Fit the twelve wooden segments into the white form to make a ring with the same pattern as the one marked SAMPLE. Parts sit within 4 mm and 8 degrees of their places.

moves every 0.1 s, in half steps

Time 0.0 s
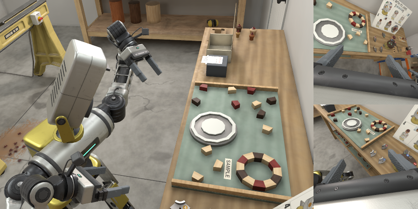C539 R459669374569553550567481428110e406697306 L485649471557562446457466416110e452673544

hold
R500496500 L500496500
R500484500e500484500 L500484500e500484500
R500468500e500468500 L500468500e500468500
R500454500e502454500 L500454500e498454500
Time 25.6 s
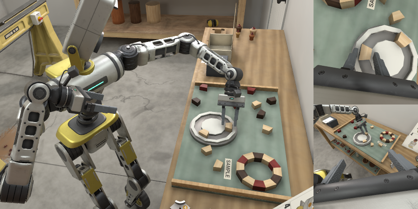C539 R451644429578553534550481416110e385672373 L561721478487583445403500523040e521663561

hold
L500496500
L500486504
L502474508500498500500
L510468510500494500500
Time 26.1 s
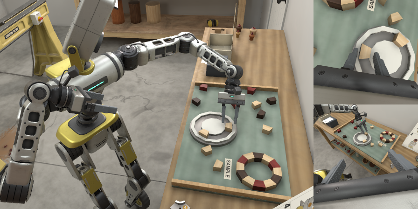C539 R451643429578553534550481416110e385672373 L562717479488583445402500522040e521663562

L522466507502488500500
L538472505502474500500
L554478500502460500500
L568486498504446500500
L576492494504438500500
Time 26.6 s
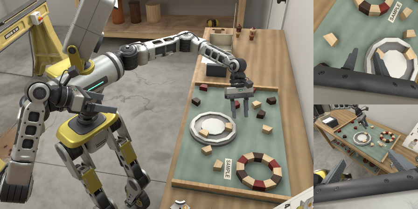C539 R451643429578553534550481416110e385672373 L575711479506584446401500488040e522661562

L580498491504436500500
L580504491504434502500e517490465
L578510489504434502500
L572516490502434500500
L558528490502440500500
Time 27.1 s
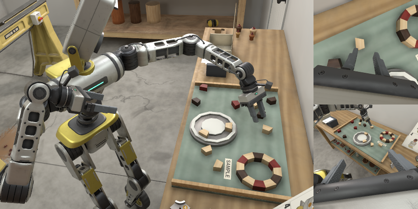C539 R451644429578553534550481416110e385672373 L595714477534586461425500434040e526660551

L546534491502448502500
L530534491502462502500
L518530493502478500500
L508518498500490500500
hold
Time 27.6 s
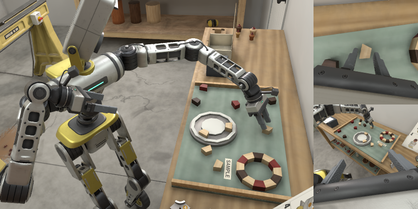C539 R451643429578553534550481416110e385672373 L601721475541587471443500418040e529662542

hold
hold
L502508496
L506518494
L506522494
L506520496
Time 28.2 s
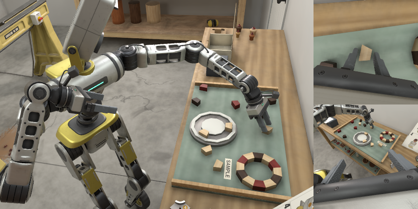C539 R451644429578553534550481416110e385672373 L602724474541587471443500418040e529663540

hold
L502504500500500500480
L500500500
L500498500
hold
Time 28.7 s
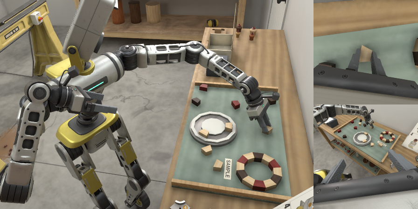C539 R451644429578553534550481416110e385672373 L602725474541587471443500418027e529664539

hold
L500500500
L500500500500500500490
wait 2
L500486500
L498470500
L494452502
L490444504500502500500
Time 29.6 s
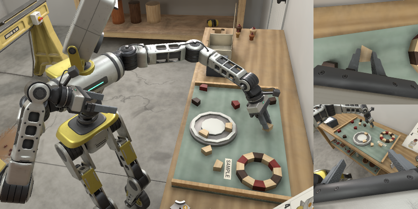C539 R451644429578553534550481416110e385672373 L602719474541587471443500418027e529662541

L478448509
L468456515502504500500
L455466519500506500500
L445476524500506500500
L433488528500506500500
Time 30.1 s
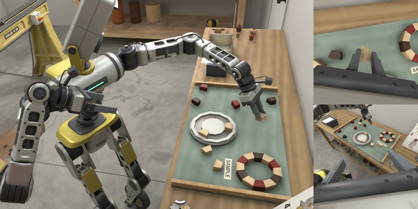C539 R451644429578553534550481416110e385672373 L592708478540586470439500420027e526658552

L425494530500506502500
L421498533500508502500
L419500533500508500500
L419504535500506500500
L421508535500506502500
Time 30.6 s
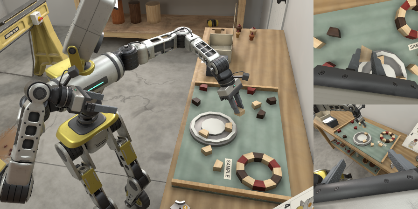C539 R451644429578553534550481416110e385672373 L571708487539586467435500424027e517658569

L427514530500506502500
L437520526500506502500
L459524517
L478524509
L490514502500502500500
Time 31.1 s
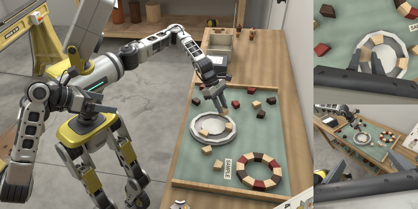C539 R451643429578553534550481416110e385672373 L557713493537587466432500427027e510659578

hold
hold
hold
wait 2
L502508500
L502516500
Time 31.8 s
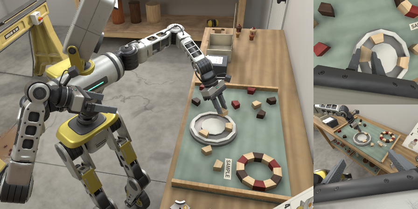C539 R451643429578553534550481416110e385672373 L557714493537587466431500427027e510659578

L500524500
L500526500
L500524500
L500522500
L500518500
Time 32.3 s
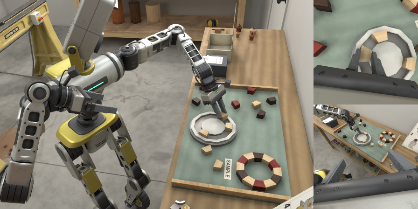C539 R451644429578553534550481416110e385672373 L557719493536587466431500427027e510659577

L500514500
L500508500
hold
hold
L500502500500500500513
hold
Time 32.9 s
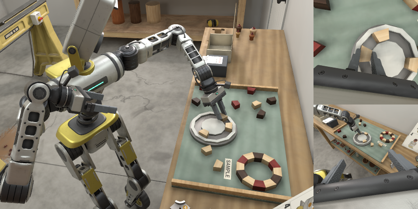C539 R451643429578553534550481416110e385672373 L557722493537587466431500427027e511659577

hold
hold
L498492500
L496480502
L498466510500496500500
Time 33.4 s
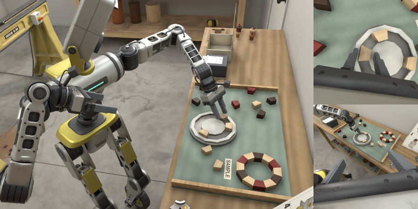C539 R451644429578553534550481416110e385672373 L557719493537586466432500427040e510659578

L503456522502490500500
L515454534502476500510
L531464545500460502500
L548478556500446502500
L562488566500434502500
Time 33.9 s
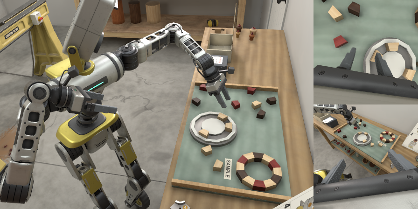C539 R451643429578553534550481416110e385672373 L564710505545587480460500409050e508658580

L568494572502426502500
L570498572502424502500
L570500572500426502500
L570500574500426502500
L570502574500424504500e531496461
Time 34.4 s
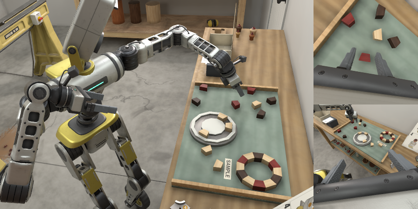C539 R451643429578553534550481416110e385672373 L583710524545588513527500404050e513659575

Re496498500 L570502572500424502500e534494453
L566508570500426502500e536498451
L562514566498426500500e540504441
L554526556498430500500e538504435
L544538549500436500500
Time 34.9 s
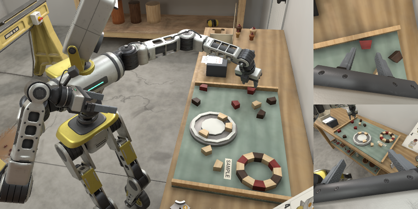C539 R451643429578553534550481416110e385672373 L598713540528590535578500437050e522658560

L529544537500450500500
L517538521500468500500
L508526510500484500500
L502512504500494500500
hold
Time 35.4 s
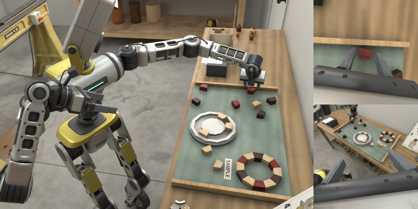C539 R451644429578553534550481416110e385672373 L602721546517590541592501461050e527661549

hold
hold
L504504500
L506510500
L506514502
L504516504
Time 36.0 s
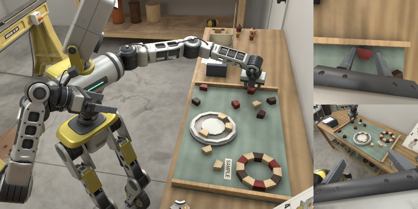C539 R451644429578553534550481416110e385672373 L603723546517590541592501461050e527662548

L502516504500502500500
L502514504
hold
L500502500500500498484
hold
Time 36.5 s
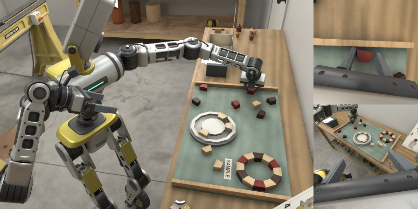C539 R451644429578553534550481416110e385672373 L603726547518590541592500460042e527663548

L500498502
hold
hold
L500500500498500500490
hold
